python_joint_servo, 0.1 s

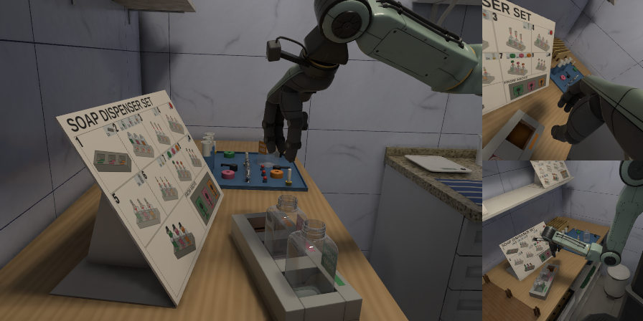R joints -38 -1 109 -38 -104 77, 461 146 182, -1 0 -100, 64 -77 -1, 43, tips 19 25 149, 30 87 150, 8 87 150, -14 48 79. Torso joints 834. Base. Camera 295 766 341, 36 -89 -28, -92 -39 4
arm.servo_j([-0.665, -0.015, 1.907, -0.658, -1.811, 1.346])
arm.gripper.move(0.043)
arm.move_thumb(0.019, 0.025, 0.149)
arm.move_index(0.030, 0.087, 0.150)
arm.move_middle(0.008, 0.087, 0.150)
arm.move_ring(-0.014, 0.048, 0.079)
torso.move(0.834)
base.move(0.000, 0.000, 0.000)

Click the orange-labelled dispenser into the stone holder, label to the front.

arm.servo_j([-0.523, -0.048, 1.936, -0.641, -1.726, 1.247])
arm.move_thumb(0.020, 0.025, 0.149)
arm.move_middle(0.008, 0.087, 0.149)
